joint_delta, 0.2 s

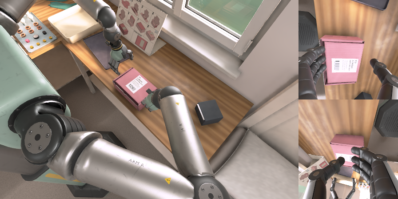R joints 109 70 -122 131 -46 -3 -36, 448 -200 983, 24 42 -88, -97 -1 -26, 14, tips 0 -17 145, 23 15 147, 0 15 147, -23 15 146. L joints 106 22 -116 111 -66 -1 -3, 500 84 963, 15 -1 -99, 99 1 15, 100, tips 0 59 145, 23 -58 146, 0 -59 146, -23 -58 146. Torso joints 784. Base. Camera 148 -462 1696, 36 33 -87, 72 -69 3

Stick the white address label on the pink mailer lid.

R530567507501453543457500t500500500i500500500m500500500r500500500 L526578487543494504461500t500500500i500500500m500500500r500500500 B500500500
